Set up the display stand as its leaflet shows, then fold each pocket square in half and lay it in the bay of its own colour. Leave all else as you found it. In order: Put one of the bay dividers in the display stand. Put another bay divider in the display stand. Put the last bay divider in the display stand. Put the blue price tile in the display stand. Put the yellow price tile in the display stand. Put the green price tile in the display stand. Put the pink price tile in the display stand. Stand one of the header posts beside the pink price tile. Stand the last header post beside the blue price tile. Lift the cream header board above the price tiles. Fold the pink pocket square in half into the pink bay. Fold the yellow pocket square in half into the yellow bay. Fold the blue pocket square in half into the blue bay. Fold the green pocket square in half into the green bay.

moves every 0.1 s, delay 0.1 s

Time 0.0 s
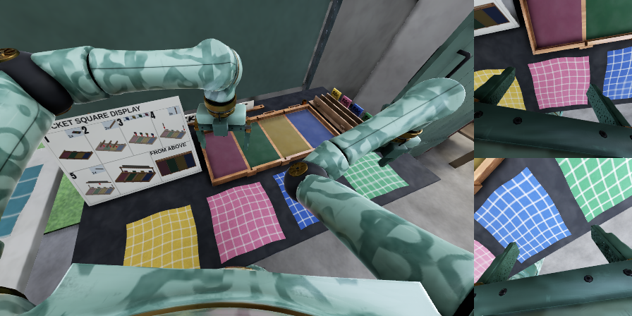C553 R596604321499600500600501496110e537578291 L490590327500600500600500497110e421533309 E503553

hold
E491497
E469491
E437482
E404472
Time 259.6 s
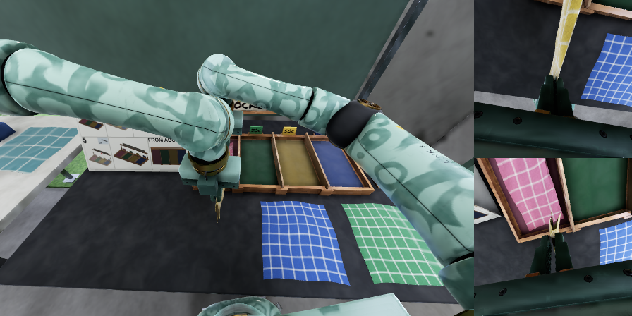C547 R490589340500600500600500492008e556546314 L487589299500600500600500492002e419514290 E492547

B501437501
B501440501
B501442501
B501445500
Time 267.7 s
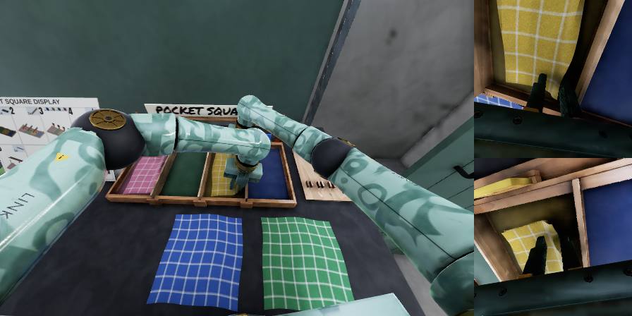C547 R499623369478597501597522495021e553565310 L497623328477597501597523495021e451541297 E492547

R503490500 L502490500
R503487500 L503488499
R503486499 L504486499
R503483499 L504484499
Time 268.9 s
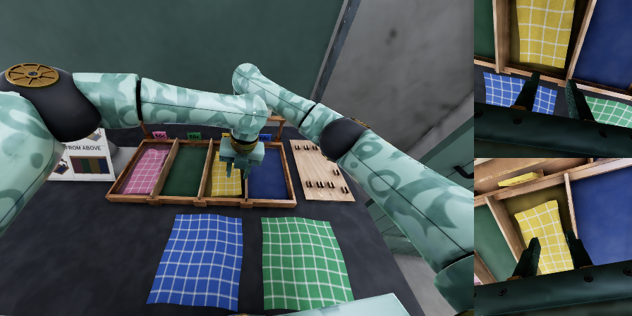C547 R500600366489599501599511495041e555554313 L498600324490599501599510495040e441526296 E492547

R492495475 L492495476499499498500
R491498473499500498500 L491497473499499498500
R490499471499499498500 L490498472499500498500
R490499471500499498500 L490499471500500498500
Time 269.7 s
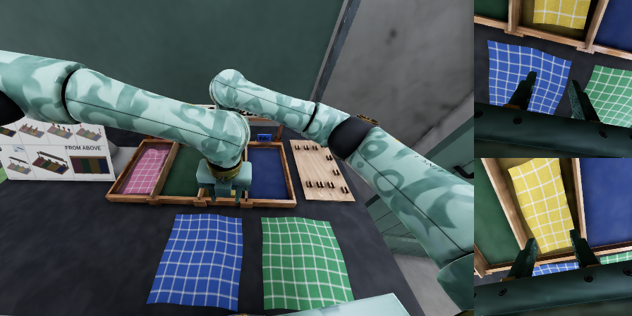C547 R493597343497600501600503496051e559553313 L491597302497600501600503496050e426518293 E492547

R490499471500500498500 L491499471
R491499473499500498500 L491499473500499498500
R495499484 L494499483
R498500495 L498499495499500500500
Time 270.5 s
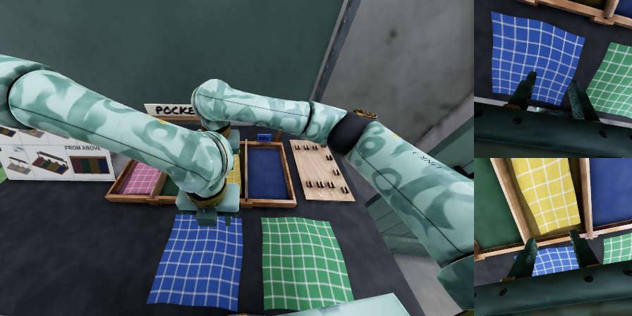C547 R488597329500600500600500497051e557551314 L486597288500600500600500497050e420515291 E492547

B483511499
B472517498
B464522498
B460525498
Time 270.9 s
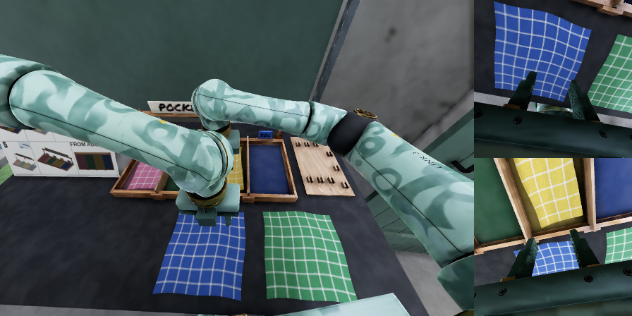C547 R488597329500600499600500497051e556551311 L486597288500600499600500497050e419515288 E492547

B460525498
B463523498
B470519499
B480512499
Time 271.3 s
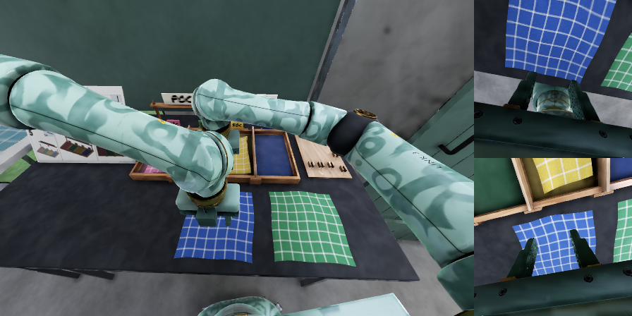C547 R488597329500600500600500497051e558551314 L487597288500600500600500497050e420515291 E492547

B492505500
hold
hold
hold
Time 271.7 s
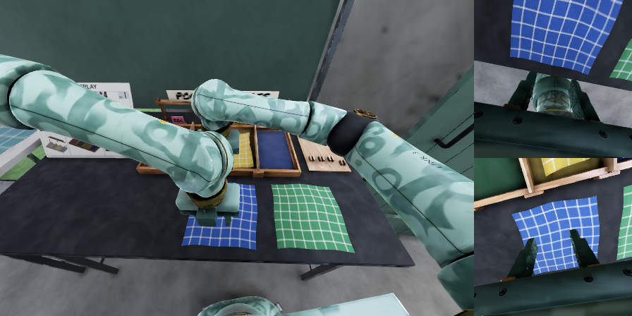C547 R488597329500600500600500497051e557551314 L486597288500600500600500497050e420515291 E492547

hold
hold
L500500500
hold
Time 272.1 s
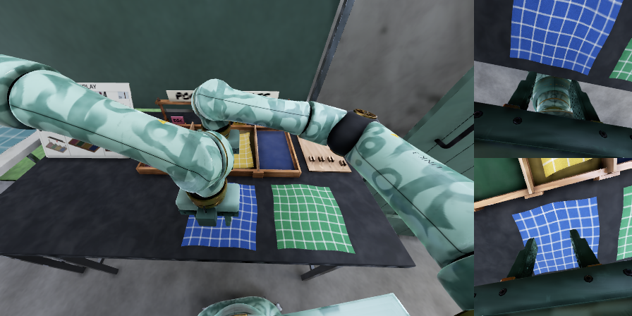C547 R488597329500600500600500497051e557551314 L487597288500600500600500497050e420515291 E492547

R500499499
hold
R500500500
R500504500 L500503500
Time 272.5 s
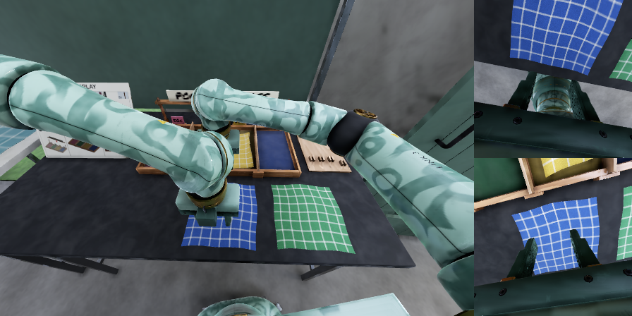C547 R488597329500600500600500497051e557551314 L486597288500600500600500497050e420515291 E492547

R501508499 L500508500
R502514499500501500500 L501515500500501500500
R502520500 L501521500
R502524501500501500500 L500524500500501500500
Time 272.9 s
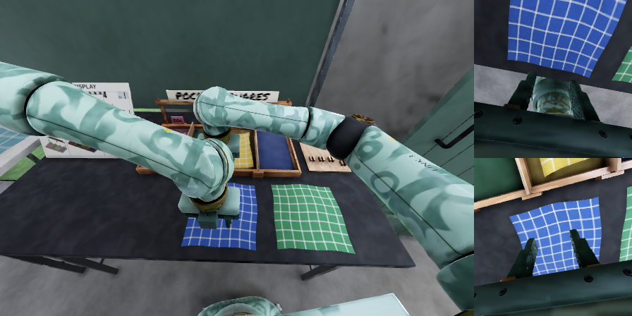C547 R488602329500600500600500496051e558553314 L487602288500600500600500496050e421518292 E492547

R502524500500501500500 L500524500
R503524500501502500500 L500524500500502500500
R503524500 L501524500
R502525500500501500500e501520494 L501525500501501499500
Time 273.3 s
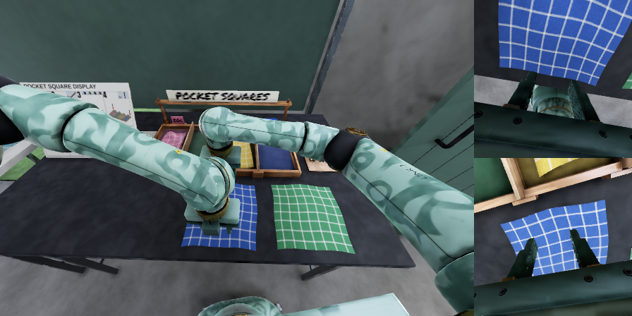C547 R489613329500600500600500494051e559560312 L487613288499600499600500494050e422526294 E492547

R502524500e500520493 L500524501501501499500
R501524500500501500500 L500523500
R501522500 L500522499
R501517499 L500517499
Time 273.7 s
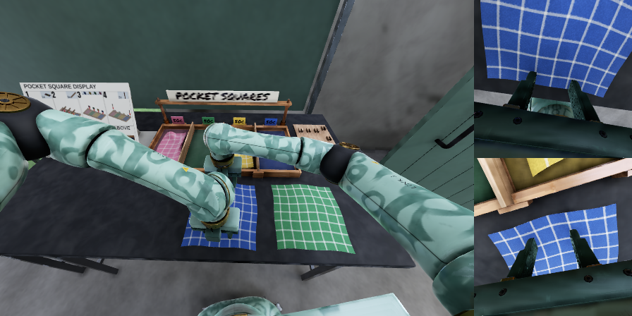C547 R490622330500600500600500492051e559568309 L487622289500600500600500493050e423534295 E492547

R500510500 L500511500
R500504500
R500501499
hold
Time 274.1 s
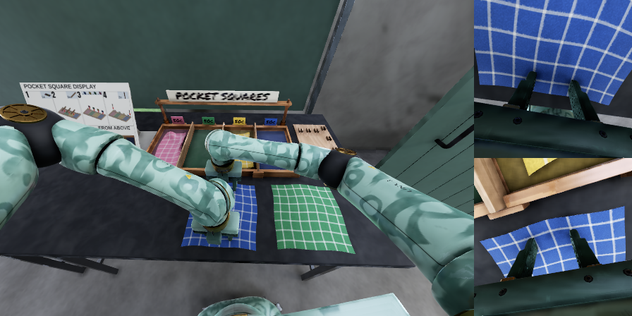C547 R490628330500600500600500492051e558571308 L487628289500600500600500493050e424538296 E492547

hold
L500500499
R500501500 L500501499
R500502500 L500502499
R500502499 L500502500
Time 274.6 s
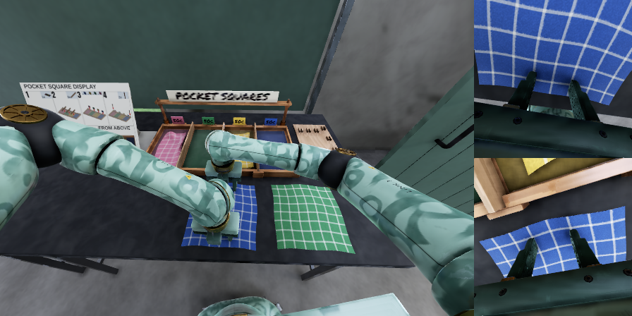C547 R490628330500600500600500492051e558572308 L487628289500600500600500493050e424539296 E492547

R500502499 L500502500
R500503500 L500502500
R500503500 L501502500
R500502500 L500502500
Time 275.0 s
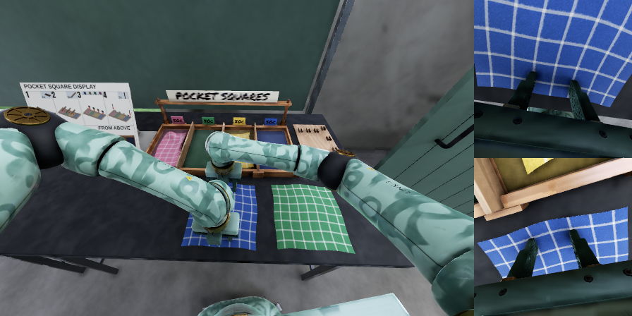C547 R490629330500600500600500492050e558572308 L487629289500600500600500493050e424540296 E492547

R500503500
hold
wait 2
R500502500500500500495 L500502500500501500495
hold
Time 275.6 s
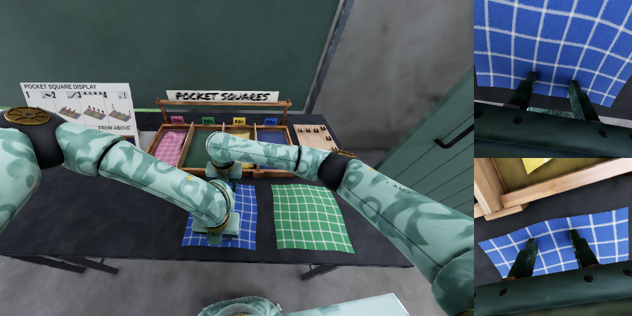C547 R490630330500600500600500492050e558573308 L487629289500600500600500493050e424540296 E492547

hold
hold
R501502500500500499495 L500502500500500500494
hold
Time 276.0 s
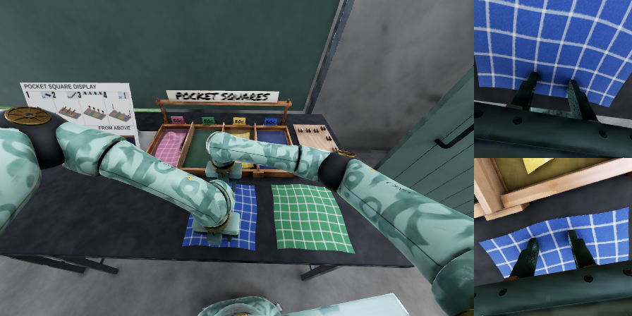C547 R490630330499600500600501492045e558573308 L487629289500600500600500492046e424540296 E492547

R501503500
R501503500500500499497
R501502500500500499494 L500502499500500500494
hold
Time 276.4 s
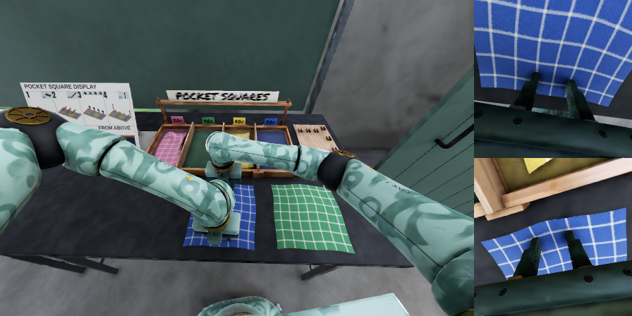C547 R490630330499600500600501492038e558573308 L487629289500600500600500492041e424540296 E492547

R502503500
hold
R502503500501500499495 L500502500500499500494
hold
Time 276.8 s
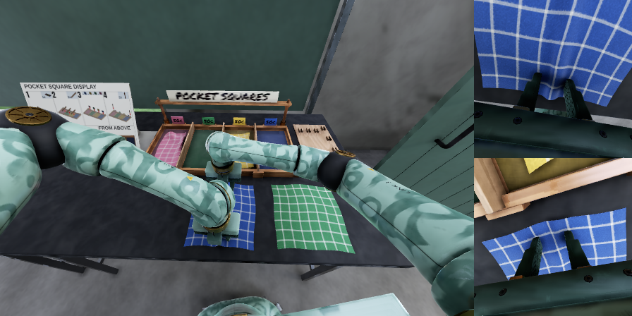C547 R490630330499600500600501492031e558573308 L487629289500600500600500492030e424540296 E492547

R502502500500500499500 L500502500500500500500
hold
R502503500500500499494 L500502500500500500495
hold
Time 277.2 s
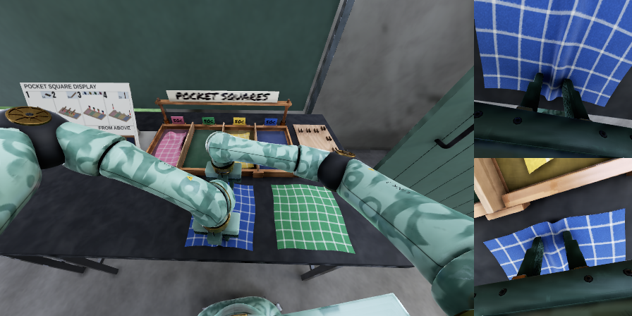C547 R490630330499600500600501492026e558573308 L487629289500600500600500492026e424540296 E492547

hold
hold
R502503500500500499494 L500502500500500500494
hold
hold
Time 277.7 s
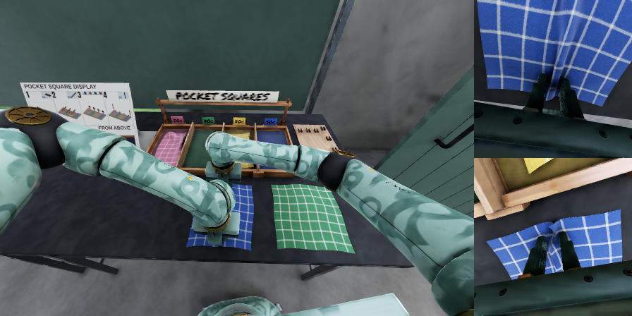C547 R490630330500600500600500492021e558573308 L487629289500600500600500492021e424540296 E492547

hold
R502503500500500499494 L500502500500500500494
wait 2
R502502500
R502503500500500500495 L500502499500500500494
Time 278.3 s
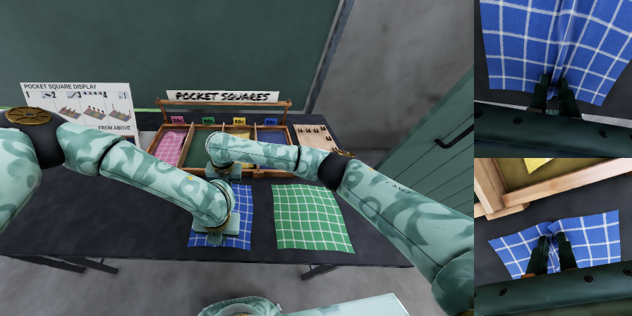C547 R490630330500600500600500492016e558573308 L487629289500600500600500492016e424540296 E492547

hold
R502503500500500499500
hold
R502502500500500499496 L500502499500500500497
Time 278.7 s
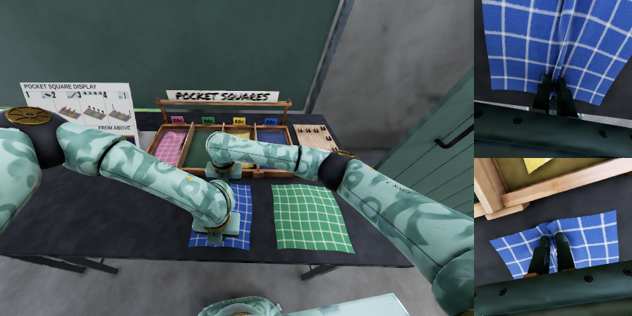C547 R490630330499600500600501492012e558573307 L487629289500600500600500492010e424540296 E492547

hold
R502503500
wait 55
R502501500 L500501500
R502499500 L500499499
R501494500 L500494499
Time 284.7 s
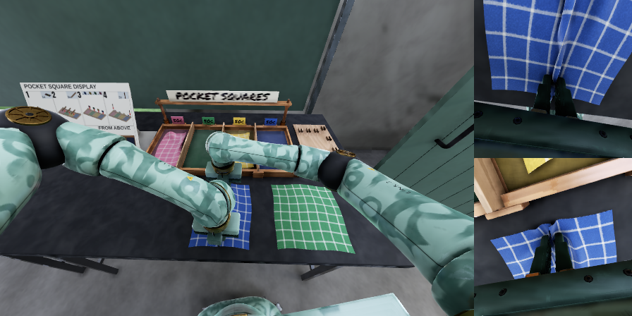C547 R490629330500600500600500492008e559572308 L487629289500600500600500492009e424539296 E492547

R500489500500500500495 L499489500
R500485499 L499485500
R500482500 L500482499
R500480500 L500481499
